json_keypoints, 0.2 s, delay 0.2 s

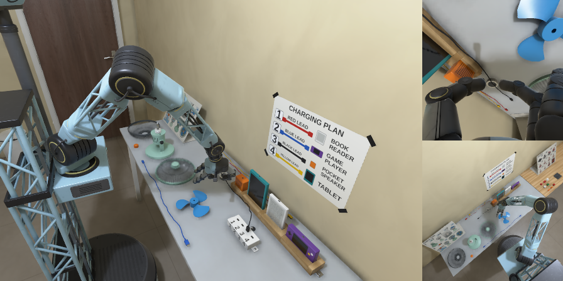R 668 -135 125, 28 23 -93, -83 55 -11, 25, tips 0 -26 158, 30 122 160, 0 23 160, -30 124 157. Base. Camera 206 -1011 940, 36 78 -52, 91 -41 2
{"arm": {"points": [634.4, -162.6, 236.6, 686.4, -147.3, 127.2, 649.0, -122.5, 122.2], "thumb": [0.0, -25.8, 157.7], "index": [30.3, 121.8, 159.6], "middle": [0.0, 22.6, 159.7], "ring": [-30.3, 124.4, 157.2]}, "base": [0.0, 0.0, 0.000]}

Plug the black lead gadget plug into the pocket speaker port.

{"arm": {"points": [682.0, -83.8, 235.6, 715.9, -57.4, 121.2, 671.8, -44.5, 120.4], "thumb": [0.0, -26.1, 157.9], "index": [30.3, 125.7, 155.7], "middle": [0.0, 23.5, 159.8], "ring": [-30.3, 124.3, 156.9]}}
